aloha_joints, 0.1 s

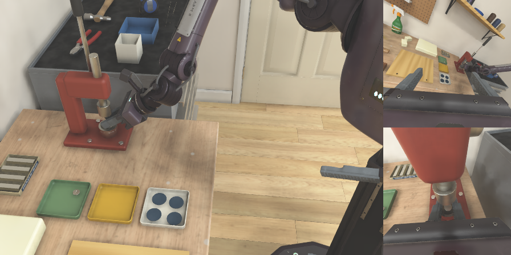R joints 19 99 -73 108 8 -46 -57, 402 -613 65, 56 -60 -57, -73 -68 0, 21. L joints 6 18 10 144 -84 -12 -86, 388 32 330, 43 -86 -27, -74 -51 44, 110. Torso joints 823. Camera 714 154 766, -46 -58 -68, -78 63 0
[0.108, 0.306, 0.179, 2.516, -1.462, -0.212, -1.501, 1.00, 0.337, 1.725, -1.279, 1.877, 0.135, -0.805, -0.992, 0.19, 0.823]

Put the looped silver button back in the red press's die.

[0.108, 0.307, 0.180, 2.517, -1.462, -0.210, -1.501, 1.00, 0.330, 1.734, -1.284, 1.909, 0.149, -0.828, -0.996, 0.22, 0.823]
